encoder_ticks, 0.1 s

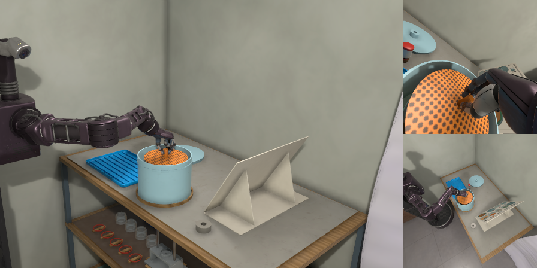R joints 120 72 -121 114 58 -60 64, 519 -324 198, 11 -4 -99, 97 -21 12, 7, tips 13 27 104, 20 46 105, 4 48 105, -9 36 47, -18 35 43. Torso joints 622. Base. Camera -402 -1546 835, 63 70 -34, 75 -66 4
3410,2864,667,3340,2705,1365,2773,7,13,27,104,20,46,105,4,48,105,-9,36,47,-18,35,43,622,0,0,2048

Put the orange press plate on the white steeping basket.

3373,2865,661,3342,2664,1390,2803,0,13,43,98,18,39,102,4,38,100,-9,36,47,-18,34,44,622,0,0,2048
